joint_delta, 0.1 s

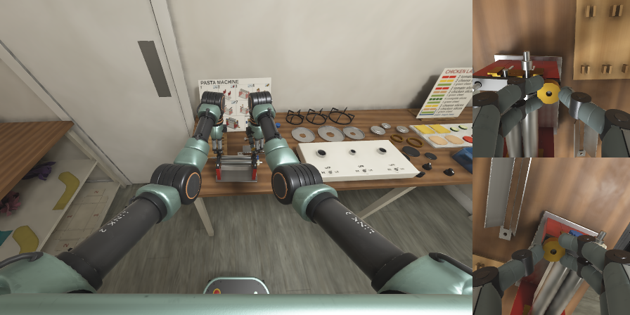R joints 57 -16 45 -9 -104 165, 658 -82 131, 0 0 -100, -90 -44 0, 15, tips 0 -16 145, 12 16 146, -12 16 146. L joints 57 -16 46 -9 -104 -170, 658 81 131, 0 0 -100, 100 -2 0, 15, tips 0 16 145, 12 -16 146, -12 -16 147. Torso joints 772. Base. Head 0 49. Camera 135 0 671, 65 0 -76, 0 -100 0

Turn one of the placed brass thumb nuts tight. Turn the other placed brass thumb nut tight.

R499499503499498260503t500498500i500502500m500502500 L500500502500500502503t500502500i500498500m500498500 B500500500 E500500
